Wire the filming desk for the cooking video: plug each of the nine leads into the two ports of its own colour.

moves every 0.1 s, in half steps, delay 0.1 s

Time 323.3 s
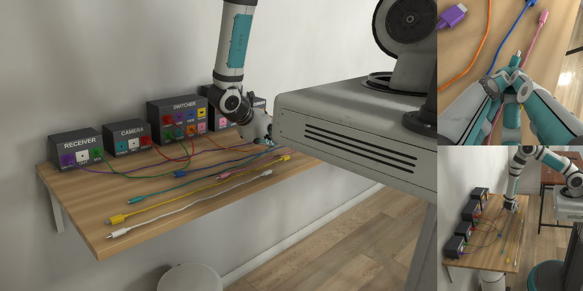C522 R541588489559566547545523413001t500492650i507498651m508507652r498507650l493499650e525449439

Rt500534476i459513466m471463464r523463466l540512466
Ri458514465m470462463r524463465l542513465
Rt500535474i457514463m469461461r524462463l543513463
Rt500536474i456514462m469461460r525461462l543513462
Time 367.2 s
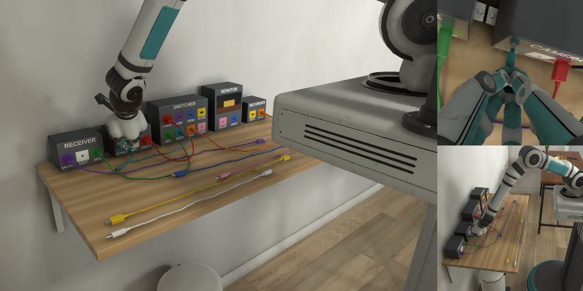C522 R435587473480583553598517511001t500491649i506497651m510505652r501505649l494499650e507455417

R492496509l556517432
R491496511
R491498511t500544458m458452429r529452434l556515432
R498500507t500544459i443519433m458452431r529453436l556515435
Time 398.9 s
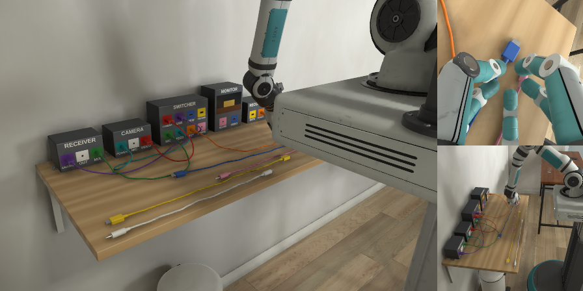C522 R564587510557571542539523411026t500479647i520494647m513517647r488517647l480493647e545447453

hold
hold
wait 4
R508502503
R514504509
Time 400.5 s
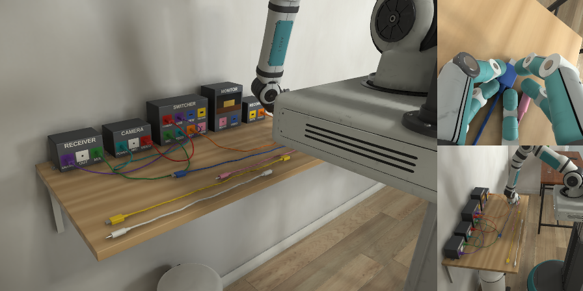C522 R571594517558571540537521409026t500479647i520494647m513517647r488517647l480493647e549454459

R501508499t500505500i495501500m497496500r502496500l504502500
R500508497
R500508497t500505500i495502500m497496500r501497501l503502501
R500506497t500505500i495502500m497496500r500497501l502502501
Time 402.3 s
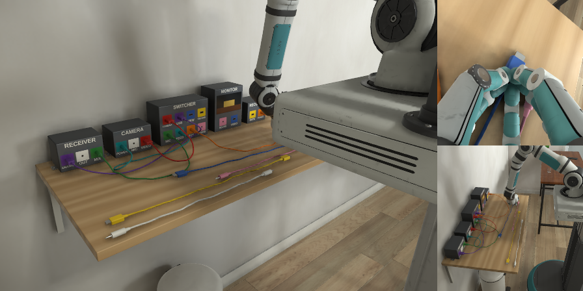C522 R570595517558570541537522410006t500491647i508499647m509509649r496510644l490496645e548456460

Rt500513493i483505489m486483487r505489493l512505493
Rt500514492i482505488m485482486r506488492l513505492
R503504497i481505487m484481485r506487492l514505491
R503502497t500515491i480505486m484480484r507486491l515505490
R504496499t500516490i479506485m483479482r507485489l516506489
R504492499i478506484m483478481r508484488l517506488
R503484497t500517489i478506483m482477480r509483487l518506487
R502476496t500518488i477506482r509482486l519507486
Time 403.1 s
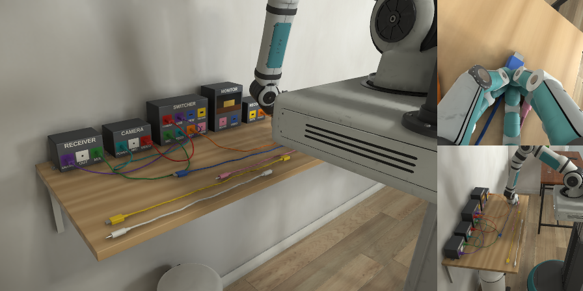C522 R570594517558571540537521409005t500491647i506499646m507510648r496510644l490496645e548455459

R501468499t500519488i476506481m482476479r509482486l520507485
R501466499t500519487i476506480m482475477r510481484l521507484
R501478499t500520487i475507480m481474477r511480484
Rt500521486i474507478m481473475r511479483l522508482
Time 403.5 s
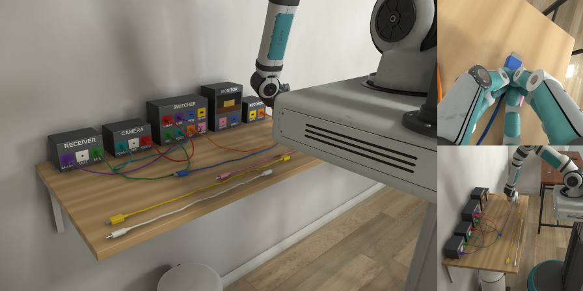C522 R570588517558571540537522410005t500491646i506500646m507510648r497511644l491496644e549450457

Rl523508482
hold
hold
R504496502500498500500m480473475
R507494505500496500500
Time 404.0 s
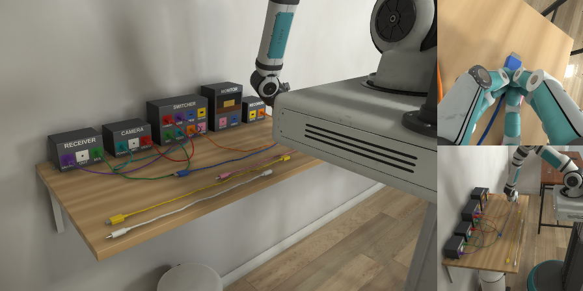C522 R570588517558571540537521409005t500491646i505500646m507510648r497511644l491497644e549449456

R512492511500490503500
R516490518498484504500
R523488525496476504500
R528488531496470504500
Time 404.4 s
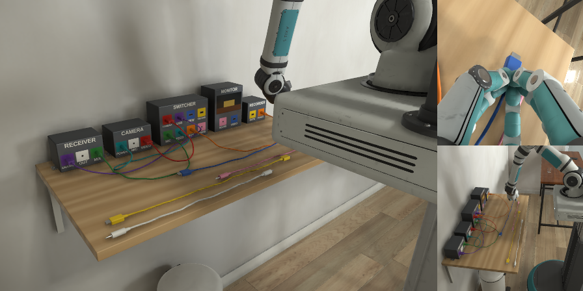C522 R572587520554572544543521412005t500491646i505500645m507510648r497511644l491497644e552447456

R529488533497470505500
R527490530497472505500
R523492525496476504500
R517494519497482503500
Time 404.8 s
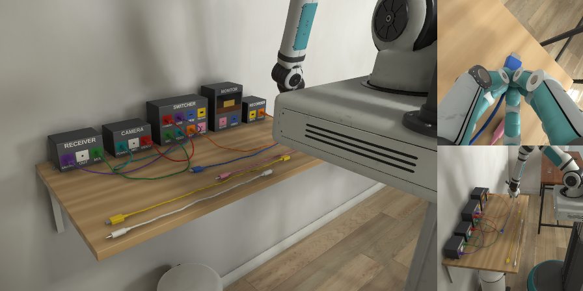C522 R577585527541575552560520423005t500491646i505500645m507510648r497511644l491497644e561444456

R512498513499488501500
R507498507499492501500
R500496503500494500500
R492494499500492500500
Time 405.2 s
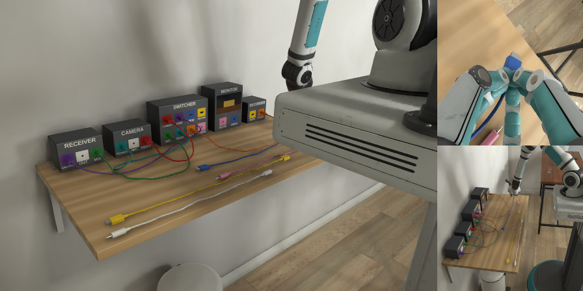C522 R579584531535577554568519429005t500491646i505500645m507510648r497511644l491497644e566443457

R479494497501486499500
R469492498503478497500
R459492499502470496500
R452492500502466496500
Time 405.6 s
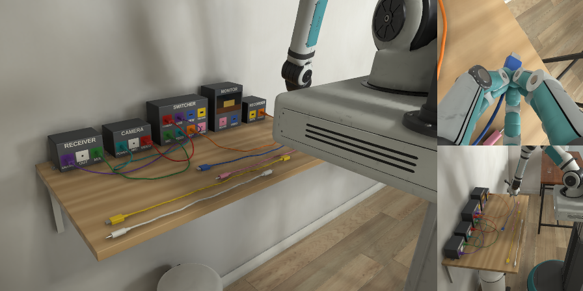C522 R575583531530576558575519437005t500491647i505500645m507510648r497511644l491497644e565442456

R448496501502462496500
R445498501503460495500
R442498504504458496500
R437498505504456496500
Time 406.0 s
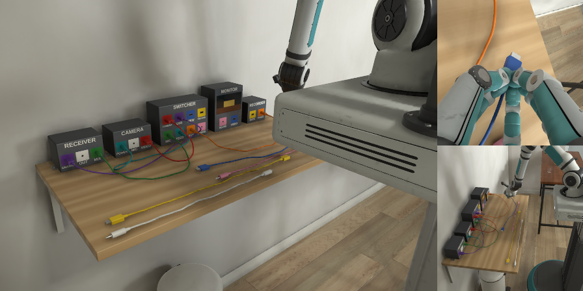C522 R563582531516574566590516460005t500491647i505500645m507510648r497511644l491497644e563441454

R436500506504456496500t500524483i472508475m478471471r513476479l526509479
R437502508503458497500t500526480i469509471m477468466r515474475l529510475
R437502510504458499500t500528478i466509467m475466462r516471472l531511471
R434502513506456498500i467509467
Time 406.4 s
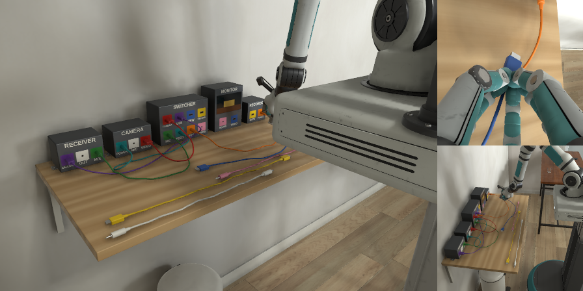C522 R549583533496572569599514491005t500491646i504500645m507510648r497511644l491497644e561442455

R435506517506458498500
R439508519504464499500i468509468
R446508521504470499500
R452508521503476500500
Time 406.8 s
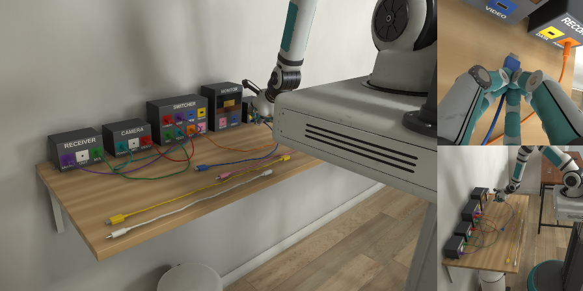C522 R534584537477569568597512521005t500492646i503500644m507509648r497511644l491497644e559446458

R462508520503484500500t500526480i470508472m476468466r514473475l529510475
R474506515501490501500t500521486i476506480m480473475r510479483l522508483
R485504510
R494502505500498500500
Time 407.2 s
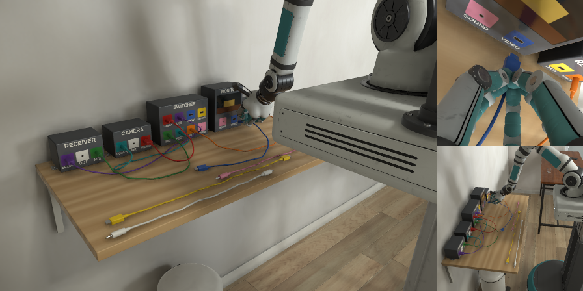C522 R525586541468568566593511534005t500492646i504500644m507509648r497511644l491497644e557450460

hold
hold
hold
R501498499505500509500
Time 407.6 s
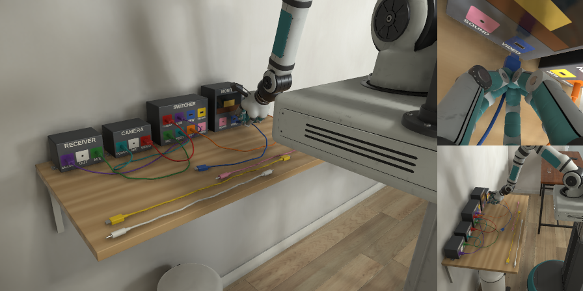C522 R524587542467568565593511535005t500491647i504500644m507509648r497511644l491497644e557451460

R503502500510498515500
R504506502516496521500t500522484i474507478m479472473r512477481l524508480
R503506500518496527500t500521486i476506480m480473475r511479483l522508483
R501506499517496525500t500522484i475507478m479472473r512477481l524508480
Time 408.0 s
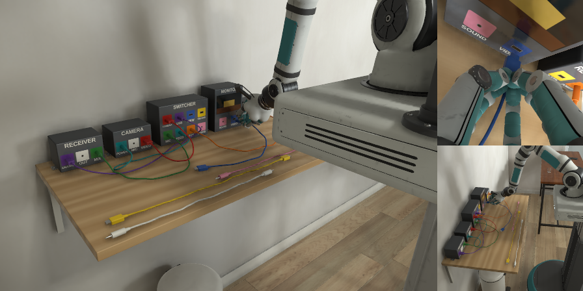C522 R524587542458558570591519538005t500491646i504500644m507509648r497511644l491497644e559455463

R501504499513496521500
R501500499508498512500t500521486i476506480m480473475r511479483l522508483
hold
hold
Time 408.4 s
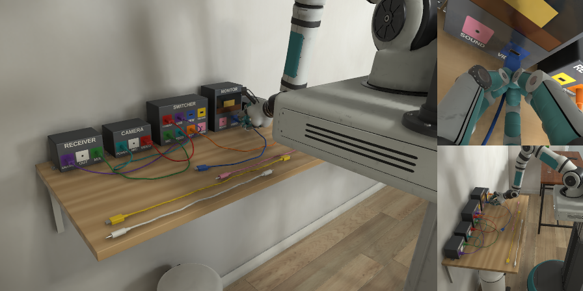C522 R524588543451547573587527541005t500491646i504500644m507509648r497511644l491497644e561461467

hold
R500498500499500499500
R498500504497498497500
R497498505
R496498504
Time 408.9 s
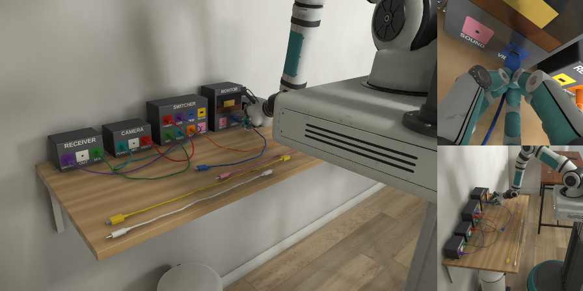C522 R523588543451548572587527541005t500491647i504500644m507509648r497511644l491497644e561461467

R496498504
R494498505
Rt500524483i473507476m478471471r513476479l525508479
Rt500526480i470508472m476468466r514474475l528509475
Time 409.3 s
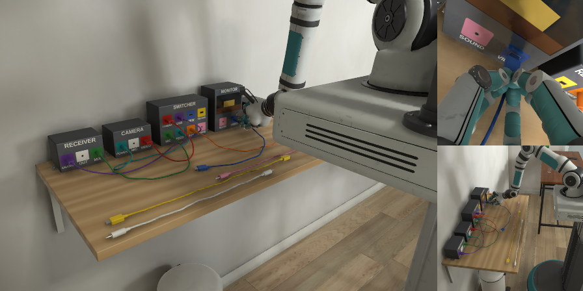C522 R522588544451549572587527541005t500491647i504500644m507509648r497511644l491497644e561461467

Rt500528478i468509468m475466462r516471472l531510471
hold
hold
hold
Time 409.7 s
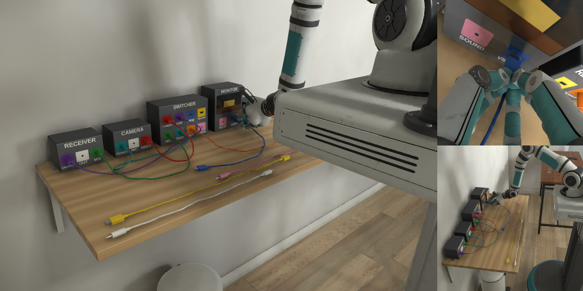C522 R522588544451549572587527541005t500491646i503500644m507509648r497511644l491497644e561461467

hold
hold
hold
hold
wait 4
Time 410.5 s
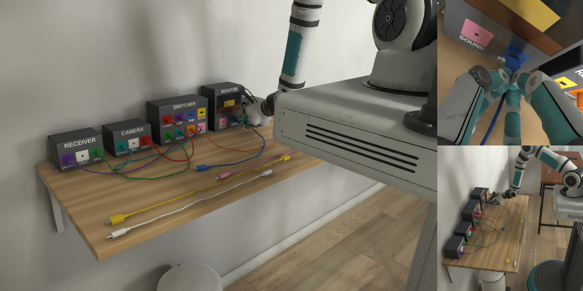C522 R522588544451549572587527541005t500491646i502501643m507509648r497511644l491497644e561461467

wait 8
Ri470508470
hold
hold
hold
hold
hold
hold
hold
Rt500499500i502498506m497498498r494501502l496499502
Ri500499505
Rr495501502
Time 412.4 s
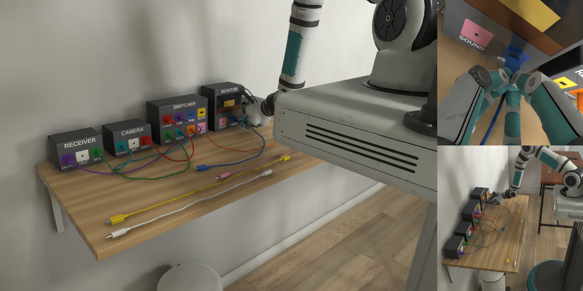C522 R522588544451549572587527541006t500491647i501501644m507509648r496511644l490497645e561461467

Ri499500501
Rt500509495i495501496m493489493r504494496l508502495
Ri496501496l508503495
R500496503l508502496
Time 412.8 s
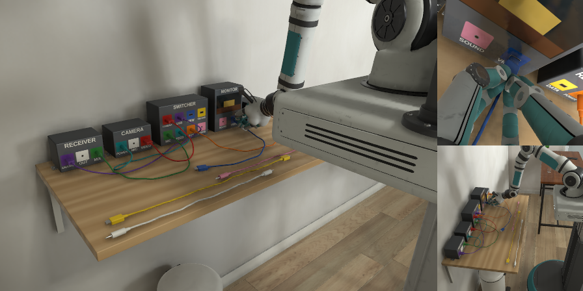C522 R522588544451549572587527542010t500488648i499500647m507510648r492512646l486496646e560461467

R495496507t500508496i497501497m494490494
R494496508t500506498i500500499m496493496r502497499l504502499
R492496512t500506497r501497499
R492496515m495493496
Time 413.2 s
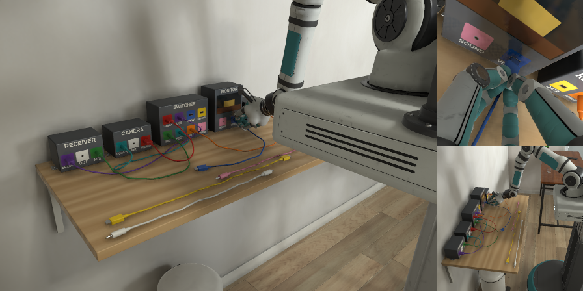C522 R521588545451549572587527542009t500488648i499500646m507510648r492511645l487495646e560461467

R492496518t500505497m496493496
hold
Rl511502495
hold
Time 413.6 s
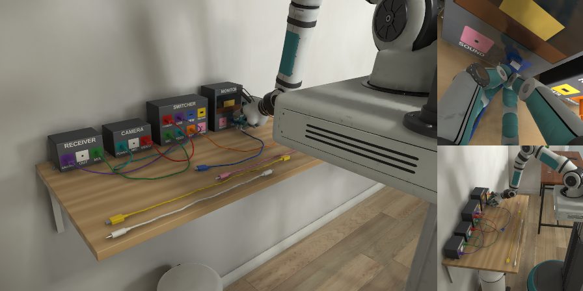C522 R520589546451550571587527542009t500488648i499500646m507510648r492511646l479495650e560462467

Rl513502494
Ri500501500
hold
Rt500505497
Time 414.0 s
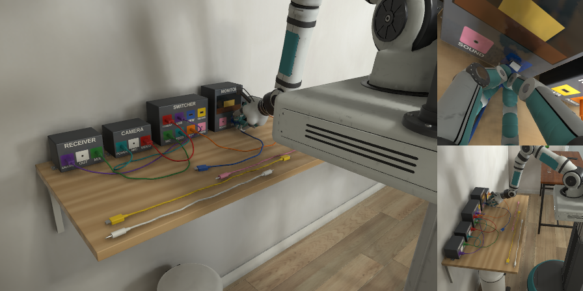C522 R520589546451550571587527542009t500488648i499500646m507510648r492511646l478495650e560462467

hold
Ri500502500
hold
Rt500505497m497493496
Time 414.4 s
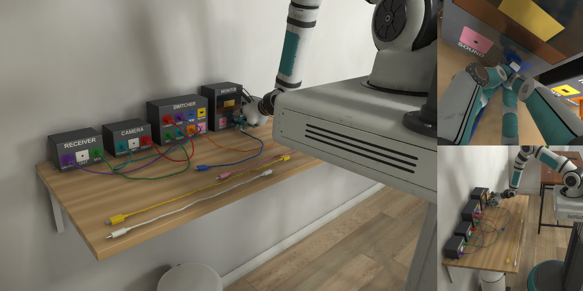C522 R520589546451550571587527542009t500488648i499500646m507510648r492511646l478495650e560462467

hold
hold
hold
Rt500504498
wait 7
Ri500502500
Rm498493496
hold
hold
Ri499502499
hold
Rm497494496
hold
Rt500504497
hold
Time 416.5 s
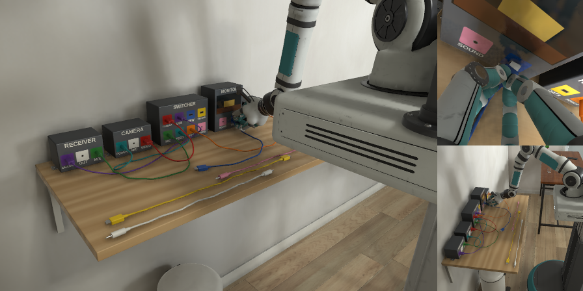C522 R520589546451550571587527542010t500487647i499500646m508509647r492511646l478494650e560462467

hold
Rt500504498i500503500
hold
hold
Rt500504498m498494497
hold
hold
hold
hold
Ri499503499
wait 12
R501496501
R502500496
R505500493
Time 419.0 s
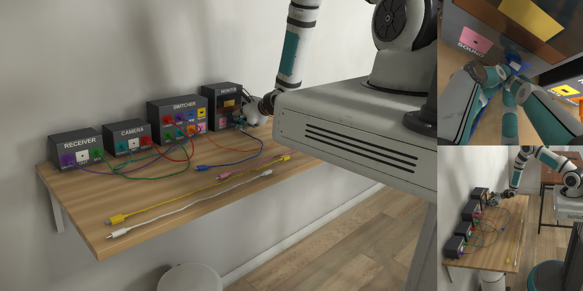C522 R520589546451550571587527542010t500487647i498500646m508509647r492511646l479494649e560462467

R506500492i500502500
R510498491t500500498i505501500m500498497r500500499l505501497
R509496489t500494499i514498501m504504499r498503500l498499499
R509496486497502497500t500490500i520496501m507507500r496506501l494498501
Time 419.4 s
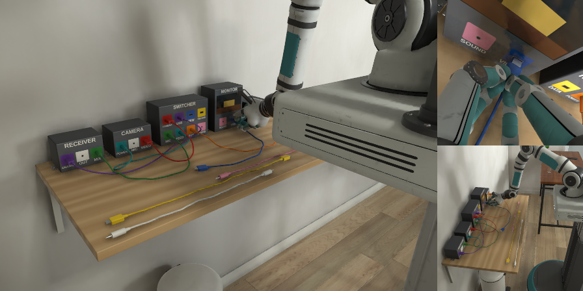C522 R521589544451549572587527542011t500486647i499500647m509509647r492511646l486496646e560462467

R509496486492502494500i519496501m506507500l494498501
R512492484486502491500m503505500
R517492480481504488500t500499500i506498500
R518490476478504487500i503498500m499501500
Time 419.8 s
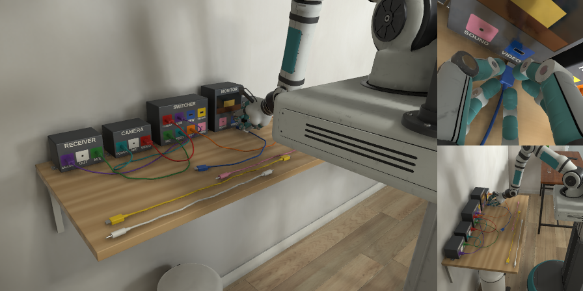C522 R523589542454555570589525539028t500477647i517497647m515516647r488516647l481494647e560458465

R518492476478504487500t500501500
R515492481482504489500
R509496486488504492500t500501500m499500500
R505496493i500499500m499500500
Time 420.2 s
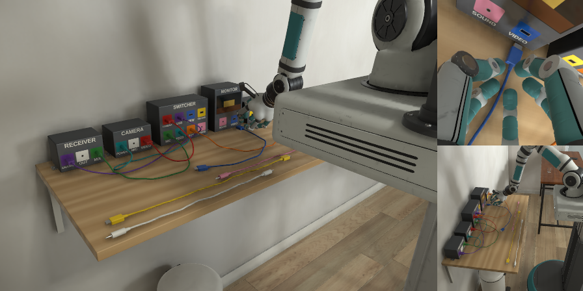C522 R527588537461568562592522533028t500478647i520495647m515517647r488517647l480494647e561450461

Rm499500500
R501498499m499500500
Rt500501500m499500500
R500498500m499500500
R497500508500496500500
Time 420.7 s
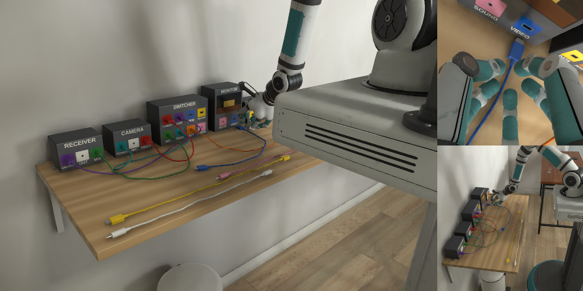C522 R528588536463571561593521531027t500479647i520494647m513517647r488517647l480494647e561449460

R493504517499492501500
R490510528499490501500
R487512536500488500500
R485512537500488500500
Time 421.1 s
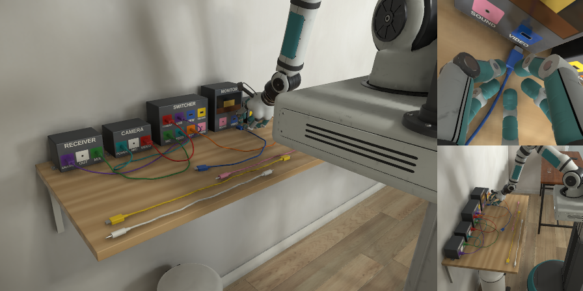C522 R525589541459571558590522537026t500479647i520494647m513517647r488517647l480494647e561452462

R487514530500490500500
R493516519500494500500
R497516508500496500500
R500512500
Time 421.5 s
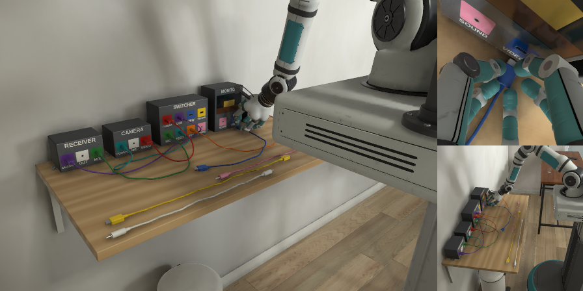C522 R523593547456571555588522542026t500479647i520494647m513517647r488517647l480494647e561458465

R500506500t500502500i498500500m499499500r501498500l502501500
R500508497t500505500i495501500m497496500r502496500l504502500
R502510496t500505500
R502508496t500505500i495502500m497496500r501497501l503502501
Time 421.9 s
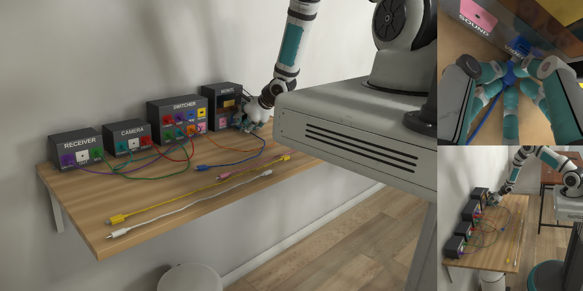C522 R523595547456571555588522543019t500482647i517494647m511515647r492514646l485494646e561460466

R502506496t500505500i495502500m497496500r497501501l497501501
R502506496t500505500i495502500m497496500
R502508496t500506500i495502500m496495500r495502501l495501501
R502508493t500506499i494502499m496495499
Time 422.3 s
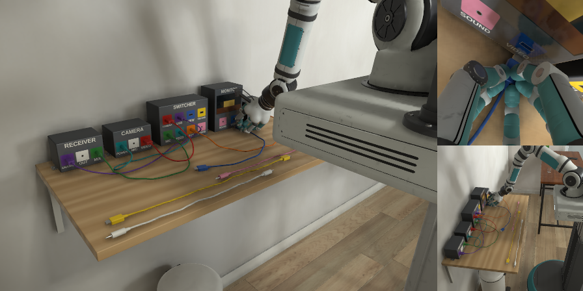C522 R523595547456571555588522543011t500487647i512496647m508511647r494513645l488494645e561460467

R503510492t500507499i493502500m496495499
Rt500508499i492502502m495493501
Rm494493501
Rt500510494i486504492m492490492r502494497l505503497
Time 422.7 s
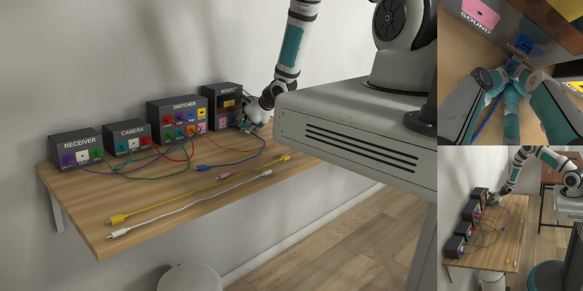C522 R523595546455571555588522543009t500489650i510497651m507509650r493513645l487494645e561460467

Rt500524484i465511477m481475474r513479485l523509485
Rt500534473i452516459m474465456r521469470l536513470
Rt500535471i450516454m472463452r520468467l536513466
Rm471462454r519469468
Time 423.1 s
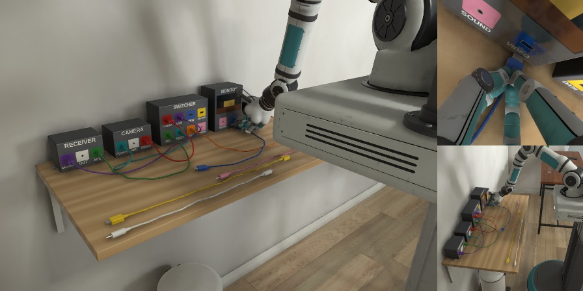C522 R524595546455570555588522543005t500491648i504500649m508509650r497510643l490496645e562460467

Rr517471470l535513466
Rr516475472
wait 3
R502508496
R502504496
R503500495m470462453
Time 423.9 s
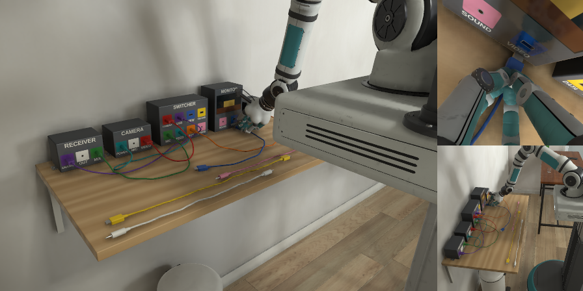C522 R523595546455570555588522543001t500492648i504499649m509509650r498505641l490496645e562460467

R503494495
R505486493
R505478493l533511468
R506468492t500531476i456513460m473465459r515478477l530510472
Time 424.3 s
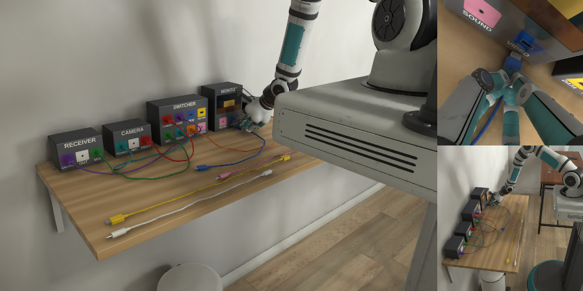C522 R524594546456571555588522543000t500493647i505500649m508509649r498505641l492498644e562459466

R506466489t500533473i453514455m471463454r516475473l533510468
R505476493
hold
hold
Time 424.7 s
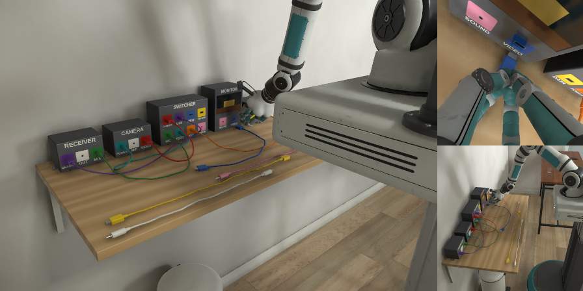C522 R525588544456571555588522543000t500493647i504500649m508509649r498505641l492497644e563453463

hold
Rt500530476i457514460m474465459r515477476l530510472
Rt500521483i469511473m480473471r511484485l521507481
Rt500501494i495503491m495492489r501499498l503501495
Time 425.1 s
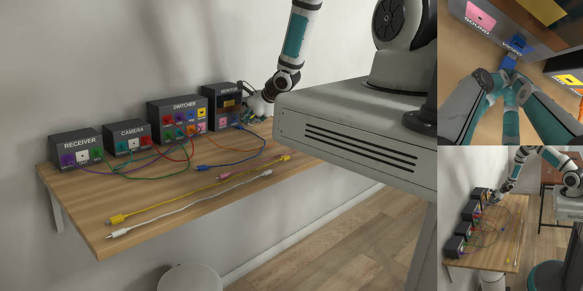C522 R525588544456571555588522543000t500492647i504500649m508509649r498505641l492497644e563453463

Rt500486499i517496500m506506497r493510505l488497503
Rt500485499i517497498m507508498r492512506l487497503
Rt500488501r492511506
Rt500495501i508498500m503504501
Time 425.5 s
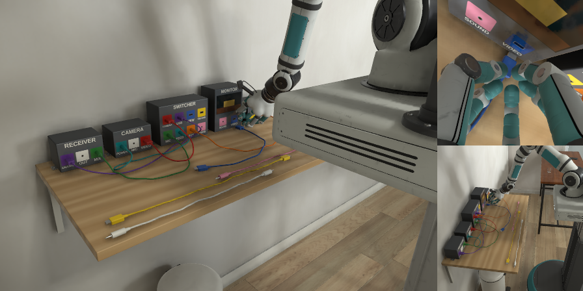C522 R525588544456571555588522543021t500479646i517497647m513514646r493513645l482495645e563453463

Ri503498500r497502501l498499501
Rt500501500m499501500
R497504503500498500500i500499500l501500501
R495510507500494500500i499499500m498500500l501500500
R494518508500494500500t500501500r499500500
